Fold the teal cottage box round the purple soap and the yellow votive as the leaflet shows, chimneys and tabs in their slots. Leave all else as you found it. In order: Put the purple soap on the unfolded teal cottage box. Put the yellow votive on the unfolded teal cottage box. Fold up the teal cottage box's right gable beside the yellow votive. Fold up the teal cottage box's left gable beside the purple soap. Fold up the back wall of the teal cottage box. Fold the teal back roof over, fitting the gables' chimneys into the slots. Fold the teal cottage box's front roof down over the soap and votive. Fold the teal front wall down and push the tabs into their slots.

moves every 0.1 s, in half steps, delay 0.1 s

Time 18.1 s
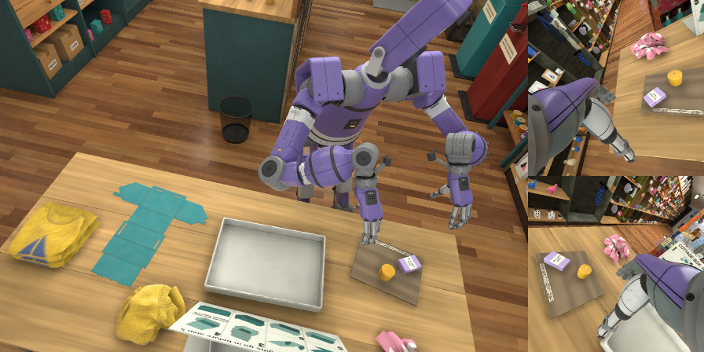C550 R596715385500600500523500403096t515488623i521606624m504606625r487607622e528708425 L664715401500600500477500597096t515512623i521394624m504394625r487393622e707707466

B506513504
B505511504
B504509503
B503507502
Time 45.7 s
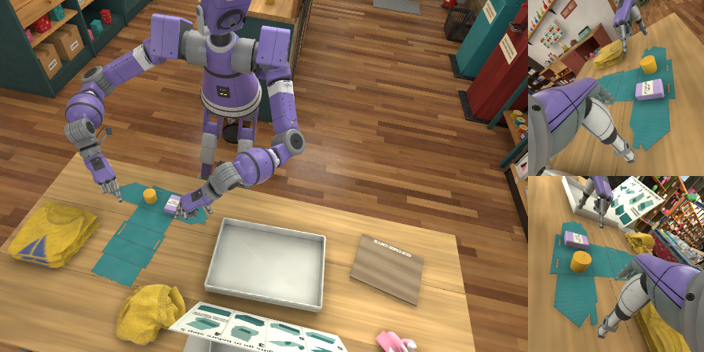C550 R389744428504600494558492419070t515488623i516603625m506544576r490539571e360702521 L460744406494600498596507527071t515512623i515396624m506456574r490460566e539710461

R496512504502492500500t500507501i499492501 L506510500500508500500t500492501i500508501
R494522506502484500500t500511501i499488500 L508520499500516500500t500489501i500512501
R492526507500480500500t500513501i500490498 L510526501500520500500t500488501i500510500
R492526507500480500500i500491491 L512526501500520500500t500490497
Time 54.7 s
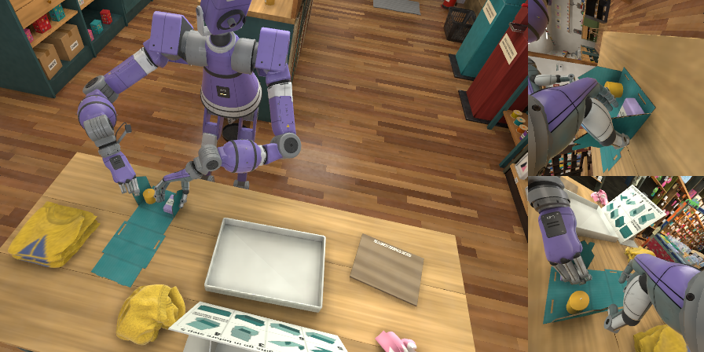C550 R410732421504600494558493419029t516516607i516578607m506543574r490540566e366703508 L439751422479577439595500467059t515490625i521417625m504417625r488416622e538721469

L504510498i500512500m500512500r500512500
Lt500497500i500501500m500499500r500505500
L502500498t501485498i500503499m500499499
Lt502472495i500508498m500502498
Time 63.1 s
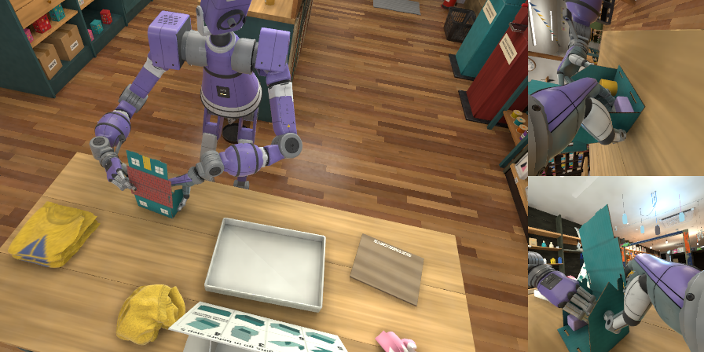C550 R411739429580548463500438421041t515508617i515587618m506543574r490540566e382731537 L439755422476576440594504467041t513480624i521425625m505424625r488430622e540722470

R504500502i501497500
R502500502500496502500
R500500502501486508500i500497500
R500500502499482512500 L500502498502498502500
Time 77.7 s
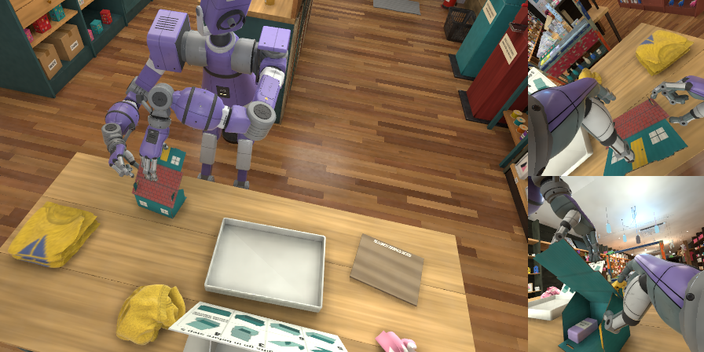C550 R411732437573542446482436425041t516508618i515586618m506543574r490540566e385732553 L432708430505599515532484593096t515512623i521396625m504394625r488393621e511675448

R514504493 L503576508494502502500
L501574508494502502500
L502568506492502503500t501499500
L504562506488502505500e516530505
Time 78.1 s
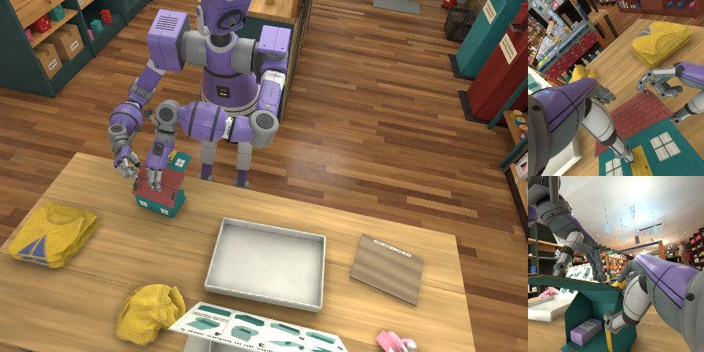C550 R414733436572542445481436426041t516508618i515586618m506543574r490540566e386733552 L432724432504599511533489594096t515514622i521396625m504394625r488393621e514684449

L504550506482500505500t501497501
L502532506478500507500
L500524504475500510500e515534509
L500520504473500510500t500499500
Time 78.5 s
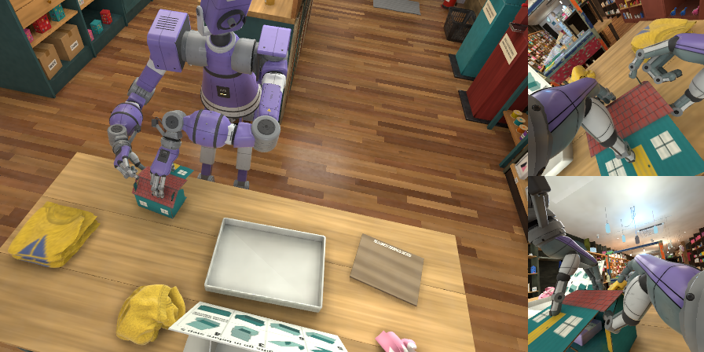C550 R414733436572542445481436425041t516508618i515586618m506543574r490540566e386733552 L433734432500600499534501594096t516512623i521396625m504394625r488393621e517690450

L502522504473500510500
L502520502473500510500
L500520500471500512500t500499500
L500518500473500510500t500493502i500501500m500503500r500504500
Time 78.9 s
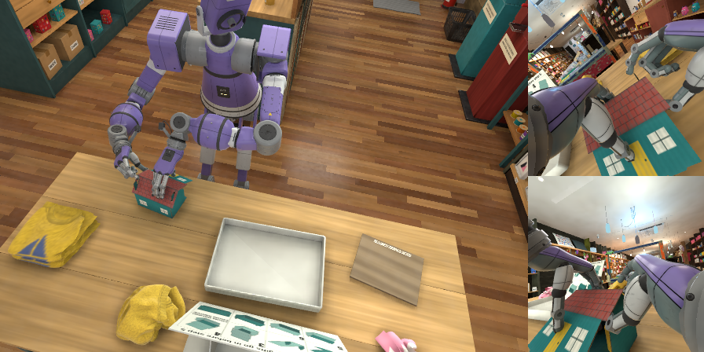C550 R414733436572542445481436426041t514508618i515586618m506543574r490540566e387733552 L433738432493598479534522592096t515512623i521396625m504394625r488393621e520696452

Rt501500499 L498512494480500507500m500505500r500506500
L495506488488500503500m500507500r500508500
L497504488494500502500m500511500r500511500
Rt502501500 L499504492496500502500t500494501m500499500r500503500
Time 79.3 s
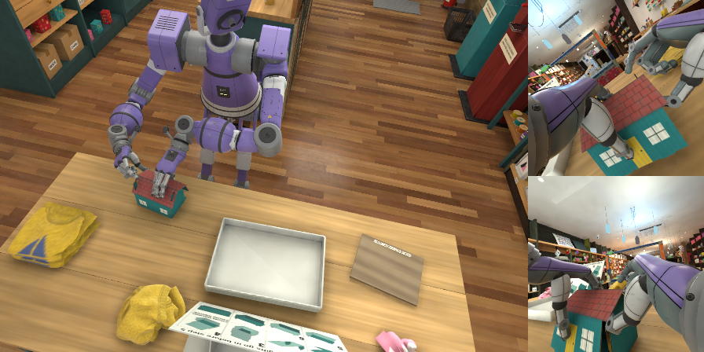C550 R414733436572542445481436426041t514508617i515586618m506543574r490540566e387734552 L432740431487593466532536587096t515509623i521398625m504397625r488398621e521699454

L500504496496500500500t500489502i500499500m500498500
Lt500488502i500499500r500498500
Rt502500500 L500504498496498500500i500502500m500501500r500502501
Rt502500500 L500504498492498503500t500494501i500503501r500504501
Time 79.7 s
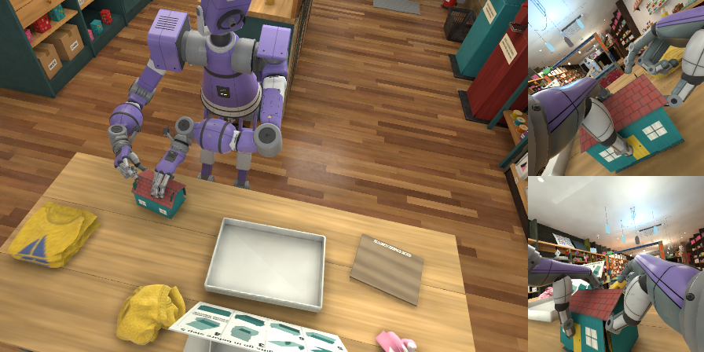C550 R414733436572542445481436426041t514509617i515586618m506543574r490540566e387733552 L432740430486592463532539586090t515504625i521399626m504399625r488401621e521699454

L502504498490500505500t500495500i500504501m500502500
L502506500492500505500t500494500i500504501m500503500
L500506500492500503500t500493500i500505501e498500500
L500506500t500491501i500507501m500504500r500504500
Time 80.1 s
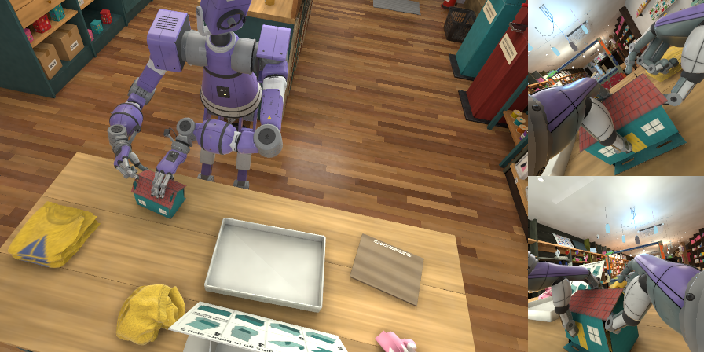C550 R414733436572542445481436426041t515509617i515586618m506543574r490540566e387733552 L432740430484590458531545584085t515500625i521401626m504400625r488402622e521701454

L500504498496500500500t500490501i500508501m500505500
Rt501499500
Lr500504501
Lr500504501
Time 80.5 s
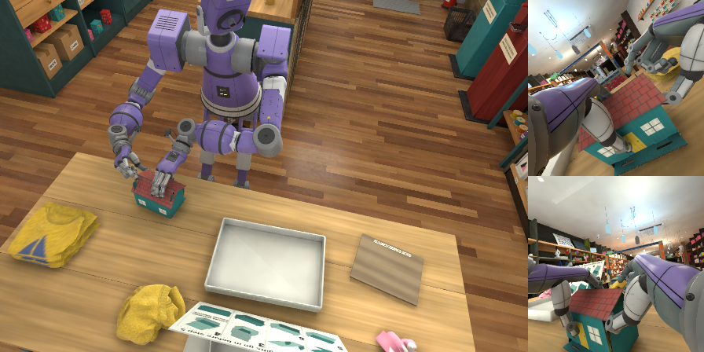C550 R414733436572542445481436426041t515508617i515586618m506543574r490540566e387733552 L431741430484588456531547583083t515501625i521403626m504402625r488403621e521700454

R496500500t502500500 Lt500487501i499508501
R488500505 Lt500482500i499510501m500505500
R477498510500500500500 Lt500481500i499511501
R467494514 Lt500479500i500512501m500506500
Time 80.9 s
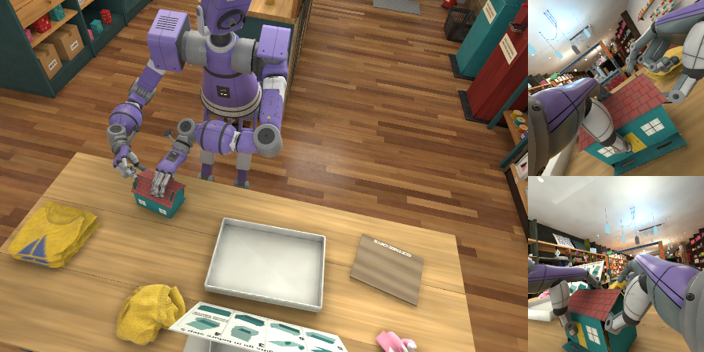C550 R413733436572542445481436426042t515507617i515586618m506543574r490540566e387733553 L431741430484588456531547583083t515500624i521403626m504402625r488404622e521700454

R465490516t501501500 Lr500505500
R461488519t500501500 L502504500496498502500
R461486519t499500500 L502506500492498503500
R477490512 L500508500490500503500
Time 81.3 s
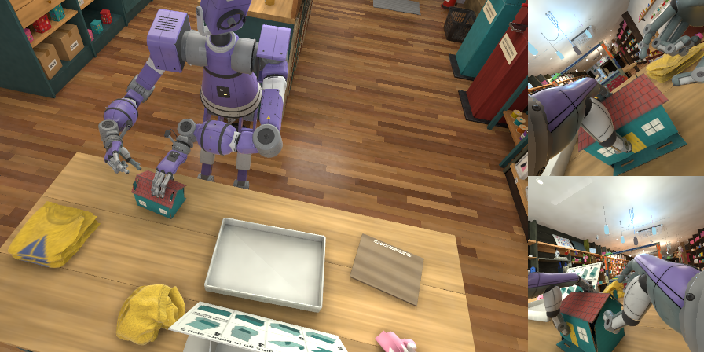C550 R405731440572542445481436426041t516508617i515586618m506543574r490540566e385732555 L432741430483587454530549582082t515500624i521403626m504403625r488404621e521701454

R492496503t499500500 L500508498490500505500
Re494496500 L500508498490500505500
L500508498490500503500
L500508498490500503500
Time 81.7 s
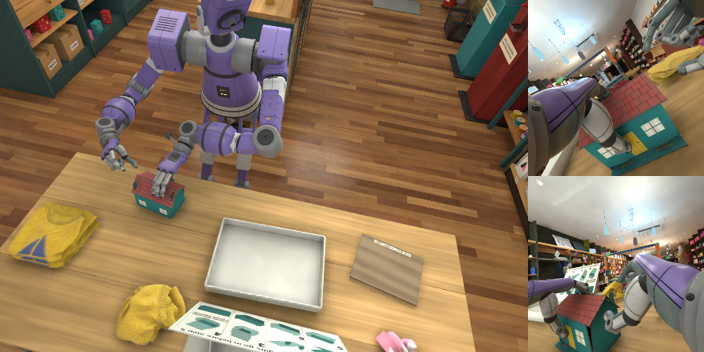C550 R403730441572542445481436426041t515508617i515586618m506543574r490540566e384731556 L431742430481584449529554579083t515501624i521403626m504402625r488403621e521702455

L500508498490500505500
L502510498490500505500
L500510496490500503500
L500510496490498503500
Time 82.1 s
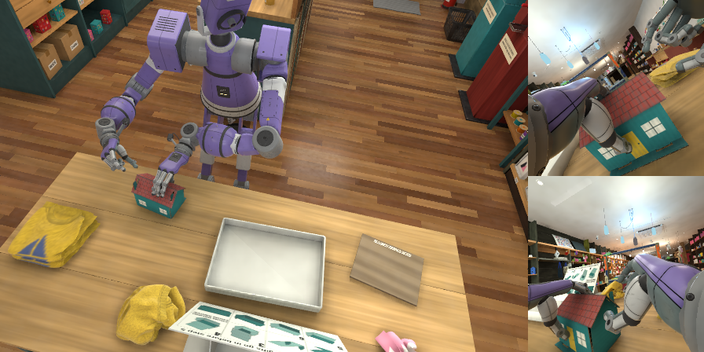C550 R403730441572542445481436426041t515508617i515586618m506543574r490540566e384730556 L431742430479581445528559576084t515501624i521403626m504402625r488403621e521704456

L500508498490498503500
L502508498492500503500
L500510496492500503500
hold
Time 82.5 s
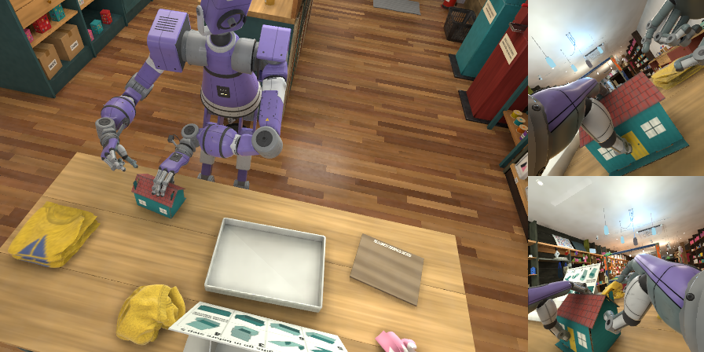C550 R403730441572542445481436426041t515508617i515586618m506543574r490540566e384730556 L431742430478578441527563573085t515502624i521403626m504402625r488403621e520705457

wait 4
R498502498
R498502496
hold
hold
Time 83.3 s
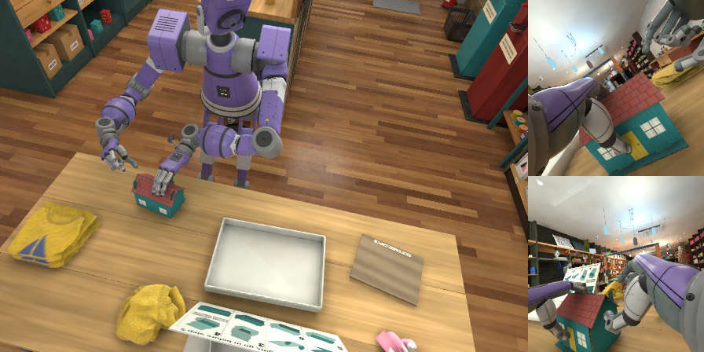C550 R403730441572542445481436426041t515508617i515586618m506543574r490540566e384731556 L431742430478577440527564572085t514502624i521403626m504402625r488403621e520705457

hold
L500500498500500500500
hold
hold
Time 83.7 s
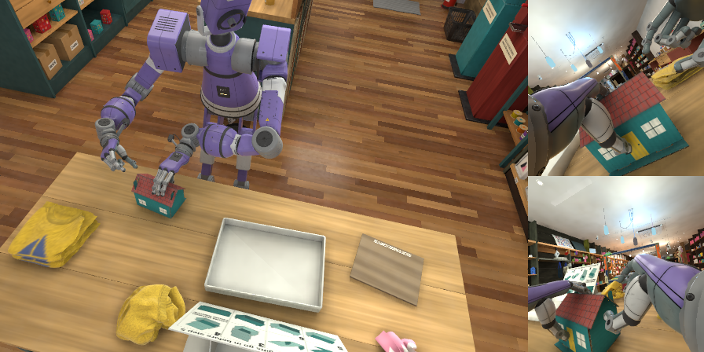C550 R402730441572542445481436426041t515508617i515586618m506543574r490540566e384731556 L431742430478578442527562573084t514502624i521403626m504402625r488403621e521705457

hold
hold
hold
L500500500500500500500
hold
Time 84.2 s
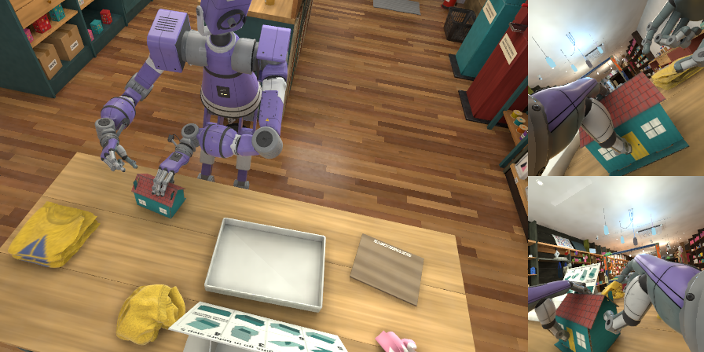C550 R402730441572542445481436426041t515508617i515586618m506543574r490540566e384731556 L431742430478578441527563573084t514502624i521403626m504402625r488403621e521705457

Lt502478501i499512502m501506501r499506501
hold
L500500500500500500500
hold
